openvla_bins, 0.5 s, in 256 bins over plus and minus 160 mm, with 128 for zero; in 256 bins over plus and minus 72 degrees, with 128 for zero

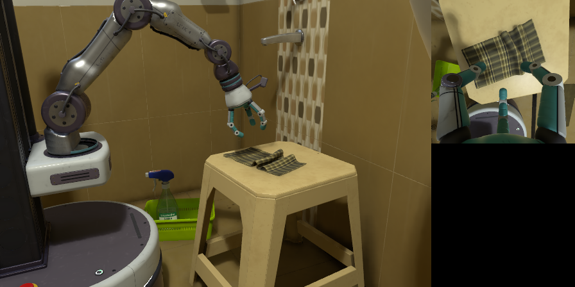R 101 -46 1005, 42 84 34, -15 43 -89, 60, tips 0 -36 123, 32 18 123, -31 18 123. Camera 785, -3 -95 -30

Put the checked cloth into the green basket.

143 134 116 133 139 133 128 128 128 128 128 128 128 128 128 128
